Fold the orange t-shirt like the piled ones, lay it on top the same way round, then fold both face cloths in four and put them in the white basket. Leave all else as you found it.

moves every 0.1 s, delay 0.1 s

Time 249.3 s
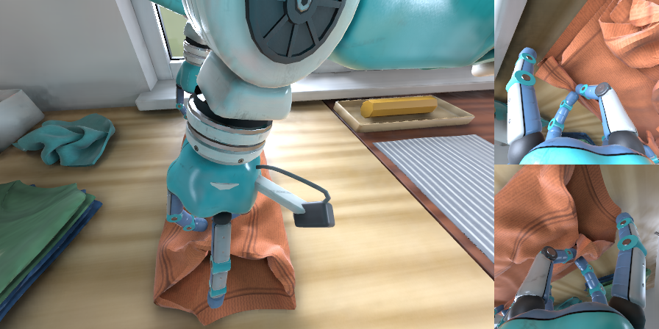C545 R488553278474596493407473474000t500492620i575500622m500505618r419500620e571505301 L471556344475597497595525517000t500507621i576500622m500495618r424500622e444480290 E492545

R505505500500498501500 L504502500
R503502500
R501500500500499500500
hold
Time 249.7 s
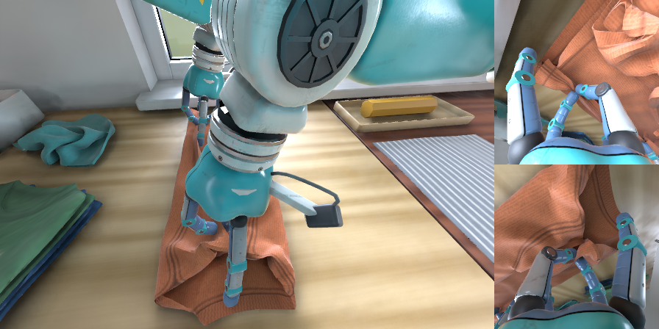C545 R490556278473596492409472471000t500492620i575500622m500505618r419500620e575506300 L473557344472596496594529517000t500507621i576500622m500495618r424500622e451483288 E492545

hold
hold
R502500499 L501500499501500500500
R504501499 L503501499502501499500
R505501500 L504502499502501498500
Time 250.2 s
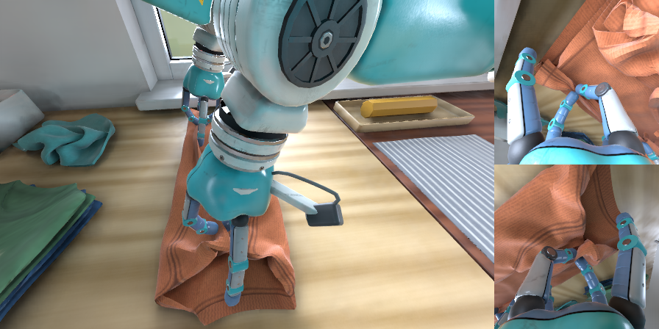C545 R490556278473596491409472471000t500492620i575500622m500505618r419500620e575506300 L473557344472596496594529517000t500507621i576500622m500495618r424500622e450483288 E492545

R504501500500500501500 L503501499501500498500
R504501499 L503502498501500498500
R504501499 L503502498502500498500
R503500500 L502500499
